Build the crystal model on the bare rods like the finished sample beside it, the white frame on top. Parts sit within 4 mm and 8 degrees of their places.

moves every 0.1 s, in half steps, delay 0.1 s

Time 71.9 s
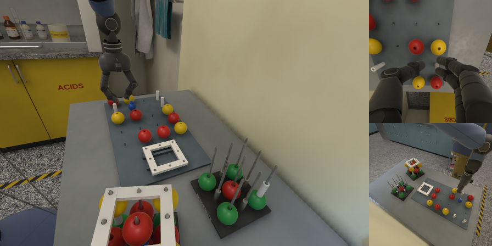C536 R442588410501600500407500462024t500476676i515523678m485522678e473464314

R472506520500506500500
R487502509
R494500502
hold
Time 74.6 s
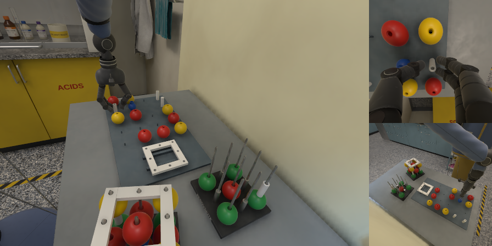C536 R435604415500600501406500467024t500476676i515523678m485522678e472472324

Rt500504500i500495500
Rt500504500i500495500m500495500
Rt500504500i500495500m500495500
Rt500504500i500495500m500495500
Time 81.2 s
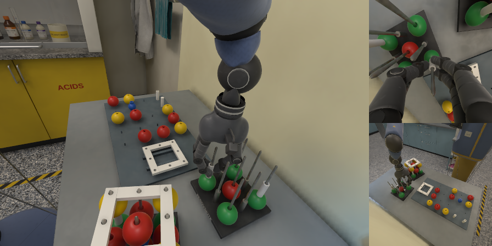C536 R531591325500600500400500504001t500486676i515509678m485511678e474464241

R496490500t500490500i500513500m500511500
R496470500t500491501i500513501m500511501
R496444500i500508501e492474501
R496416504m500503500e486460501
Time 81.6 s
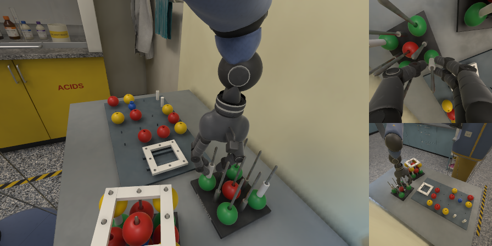C536 R531589325500600500400500504019t500478676i515520678m485520678e473463240

R493402513e485454507
R478418550500502500500i500499500e492462531
R463448587500504502500i500499500e507480560
R451488614498506502500e516498581
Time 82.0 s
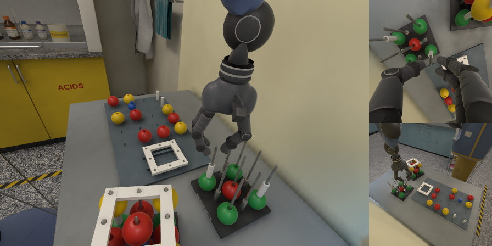C536 R529571330500600501400500505024t500476677i515523678m485522678e470453242

R449510620498508500500e521510587
R447520620500508500500e521516589
R447518621502506500500e517518589
R447520619502506500500e515520593
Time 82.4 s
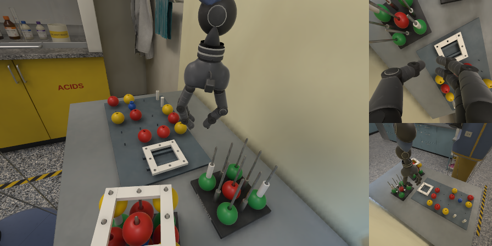C536 R519572354500600500400500510024t500476677i515522678m485523678e474453259

R447518621500506500500
R447518621500506500500
R447520621502506500500
R447520621502508500500e500526602
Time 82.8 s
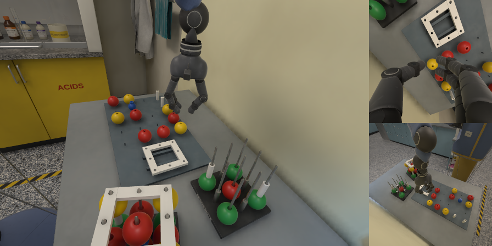C536 R509576379500600499401500514024t500476677i515522678m485523678e476456280

R447518619502508500500e492520607
R447520621500506498500
R447520619500506498500
R447520621502506500500
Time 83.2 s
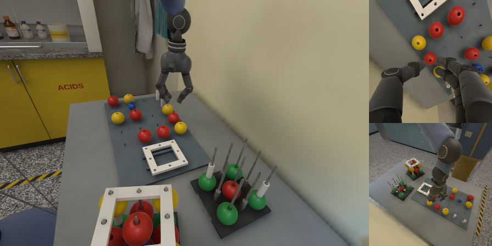C536 R499581404500600500402500519024t500476677i515522678m485523678e475460303

R447520621502506500500
R447520621502506500500e467530615
R447518621502506498500
R449518616502508498500
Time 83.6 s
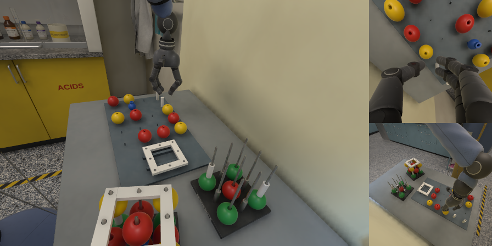C536 R488586430499600500403499524024t500476677i515522678m485523678e469466327

R452516608
R464512583500504498500
R474508556500504498500
R486502529
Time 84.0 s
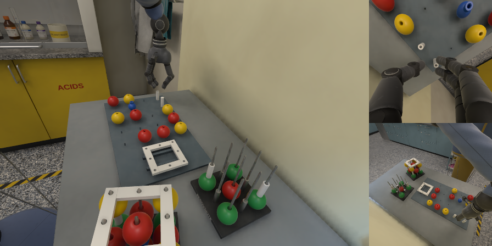C536 R479590452500600499404500528024t500476677i515522678m485523678e460473348

R493500511
R496500502502500500500
hold
hold
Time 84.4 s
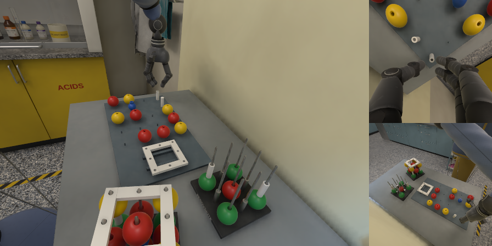C536 R477591456500600500404500529024t500476677i515522678m485523678e458474352

hold
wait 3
R498498498
hold
hold
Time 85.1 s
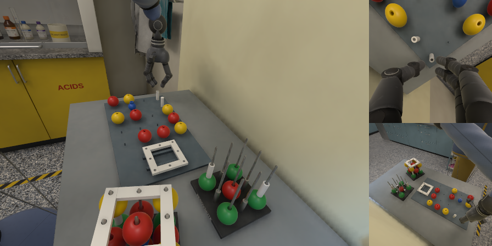C536 R477591456500600500404500529024t500476677i515522678m485523678e458474352

hold
R500514498
R500532498
R500546498
R500548498e501530510
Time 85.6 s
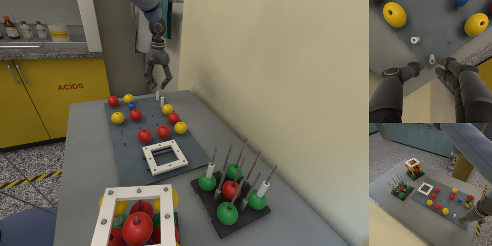C536 R477594456500600500404500529024t500476677i515522678m485523678e459476352

R498540500
R496528500
R496514500
hold
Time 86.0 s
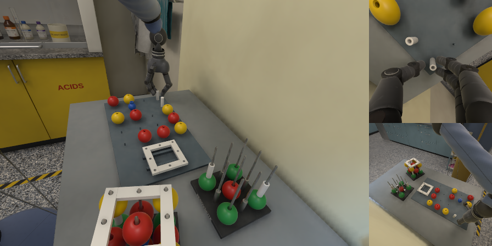C536 R477603456500600500404500529024t500476677i515522678m485523678e459481353

hold
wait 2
Rt500505500i500496500m500496500
Rt500506500i500495500m500495500
Rt500506500i500495500
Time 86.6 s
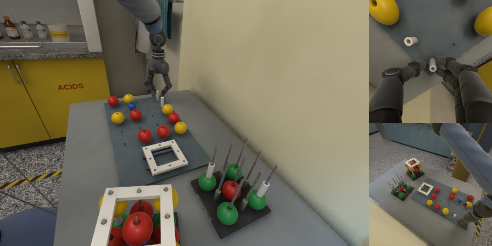C536 R477604456500600500404500529020t500478677i515520678m485521678e459482353

Rt500506500i500495500m500495500
Rt500506500i500495500m500495500
Rt500506500i500495500m500495500
Rt500506500i500495500m500495500
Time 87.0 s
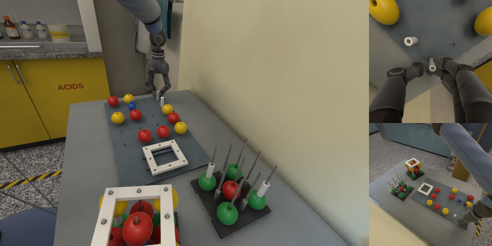C536 R477604456500600500404500529006t500486677i515514678m485515678e459482353

Rt500501500i500494500m500495500
Ri500494500m500494500
Ri500494499m500494499
Rt500506498i500497498m500498499
